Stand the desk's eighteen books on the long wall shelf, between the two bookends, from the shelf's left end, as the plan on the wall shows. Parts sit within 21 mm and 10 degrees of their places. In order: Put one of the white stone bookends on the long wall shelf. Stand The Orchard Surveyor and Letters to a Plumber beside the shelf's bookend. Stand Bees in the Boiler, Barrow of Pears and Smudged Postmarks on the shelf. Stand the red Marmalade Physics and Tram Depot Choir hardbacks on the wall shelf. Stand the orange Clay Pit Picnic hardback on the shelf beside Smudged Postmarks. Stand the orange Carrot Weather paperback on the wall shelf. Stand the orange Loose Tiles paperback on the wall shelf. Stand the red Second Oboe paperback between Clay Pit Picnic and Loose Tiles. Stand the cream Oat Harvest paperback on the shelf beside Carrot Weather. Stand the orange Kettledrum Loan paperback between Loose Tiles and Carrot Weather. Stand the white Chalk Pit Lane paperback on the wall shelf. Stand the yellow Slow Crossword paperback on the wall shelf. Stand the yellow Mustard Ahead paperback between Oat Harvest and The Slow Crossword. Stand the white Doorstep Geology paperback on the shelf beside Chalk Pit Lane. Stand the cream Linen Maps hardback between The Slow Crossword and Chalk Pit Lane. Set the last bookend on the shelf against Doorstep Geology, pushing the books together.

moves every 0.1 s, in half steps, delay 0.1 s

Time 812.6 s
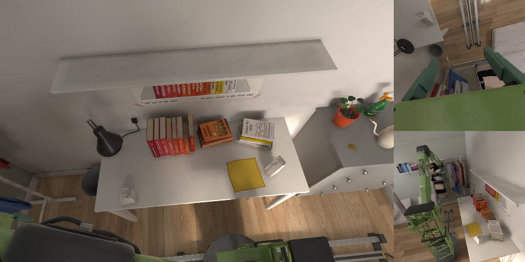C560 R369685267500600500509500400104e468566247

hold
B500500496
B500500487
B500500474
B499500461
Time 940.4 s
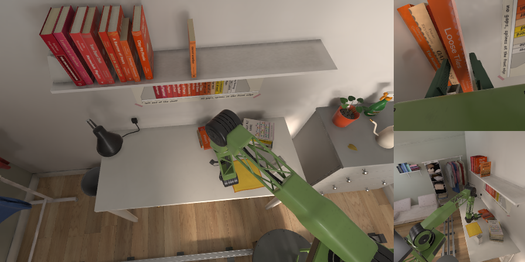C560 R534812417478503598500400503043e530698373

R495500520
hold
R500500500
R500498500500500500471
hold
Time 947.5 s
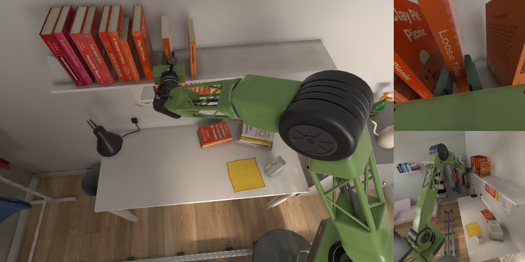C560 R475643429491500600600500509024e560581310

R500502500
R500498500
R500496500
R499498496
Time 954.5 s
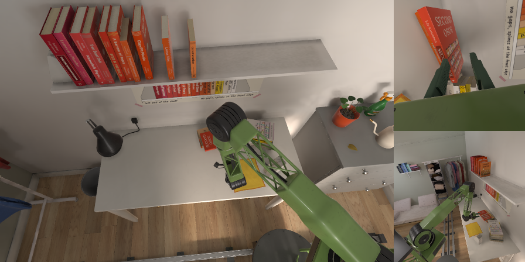C560 R538805404474522594494402521045e531680370

hold
hold
hold
R500500498
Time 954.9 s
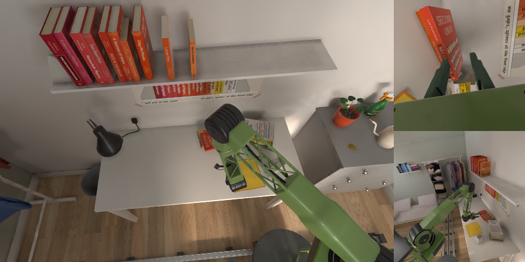C560 R539805403475521595495402520045e529682369

hold
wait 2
R497518506508500501500
R496536512514500504500
R495550518519500507500
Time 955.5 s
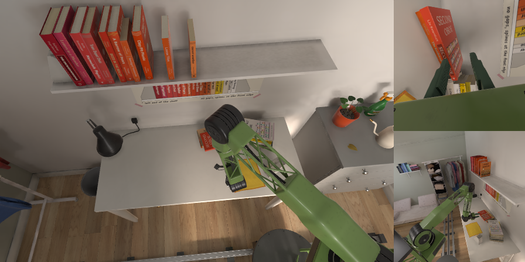C560 R538806403475518595495402518045e529685369

R495546520521500507500
R492536529516500504500
R490520539508500501500
R489506547
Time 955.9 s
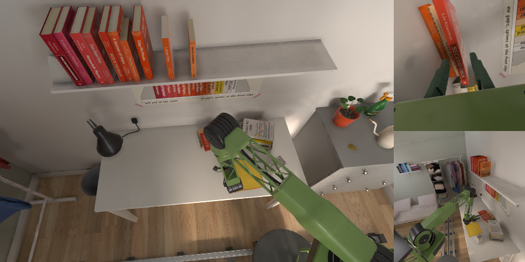C560 R537816408475505597499400505045e529703373

R487502549
R488500545
R491500535
R493500521
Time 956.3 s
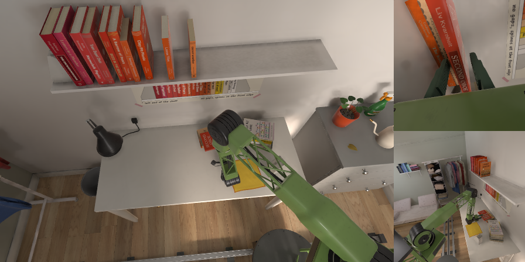C560 R535817418475503597499400503045e533702377

hold
hold
R500500498500500500465
hold
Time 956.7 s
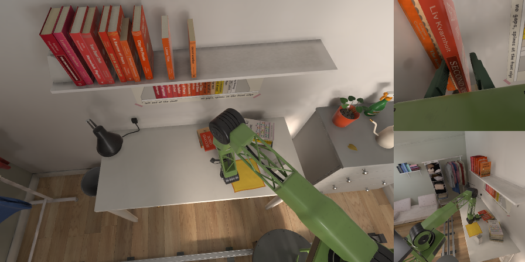C560 R534817421474504597499400503045e534701378

R500500500
hold
hold
hold
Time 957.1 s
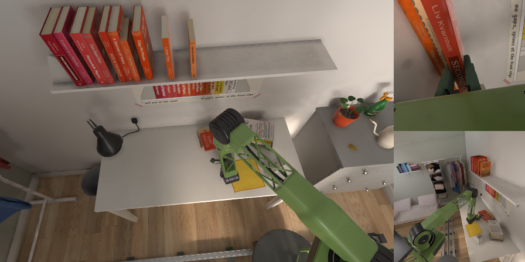C560 R534816421475503597499400503020e534701378

hold
hold
R501480494
R500456486498500502500
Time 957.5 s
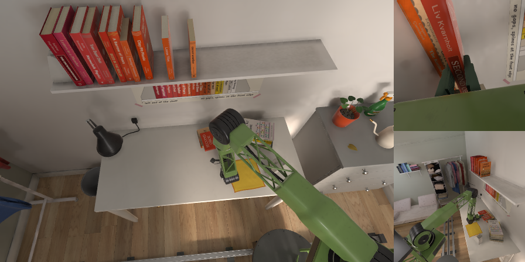C560 R534816421474502597499400502020e534702378

R491428477499500508500
R480416473498502516500
R472406470497502520500
R468402467499504524500
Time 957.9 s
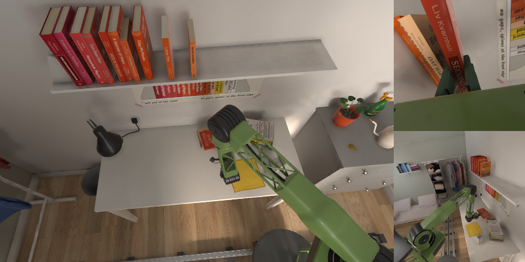C560 R532803417475504597505400505020e532688373

R468402467498504528500
R466402467496504532500
R470404469495504534500
R470410469497504536500
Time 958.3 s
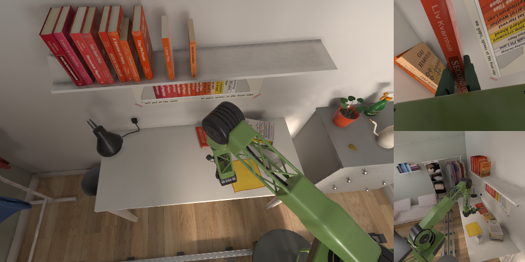C560 R525782409477502597525404508020e526667360

R470414471497504536500
R472414472495504534500
R474416472495504534500
R474418472495504536500
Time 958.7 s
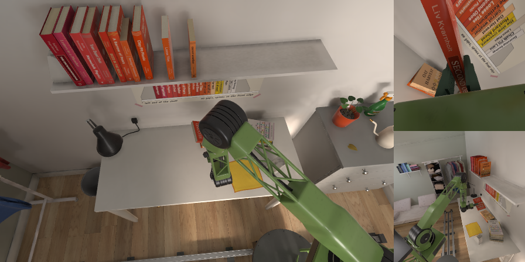C560 R518763403480500598550414510020e524648347

R472418472495502536500
R474416472495502536500
R474416472497504536500
R472414472497504534500
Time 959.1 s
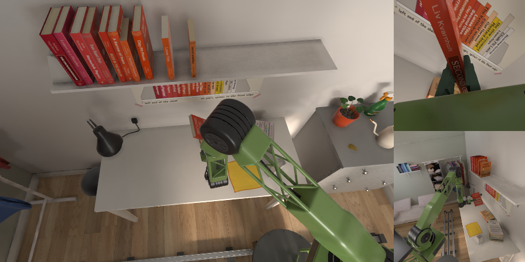C560 R512745397482499598572431512020e525630334

R467410473495504534500
R467404475495504534500
R465402477496504532500
R465402479496502528500
